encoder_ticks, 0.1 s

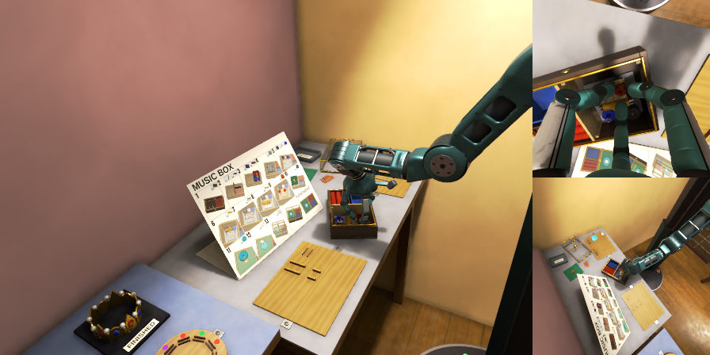R joints 51 23 64 -39 -99 -77, 278 -356 52, -1 2 -100, 92 39 0, 21, tips 0 -19 152, 16 9 152, -16 9 153. Torso joints 822. Base. Camera 727 496 734, -17 -86 -48, -96 25 -10
2633,2310,2776,1609,927,1173,21,0,-19,152,16,9,152,-16,9,153,822,0,0,2048

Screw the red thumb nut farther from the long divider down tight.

2630,2222,2914,1604,1108,883,21,0,-18,152,17,9,152,-16,9,153,822,0,0,2048
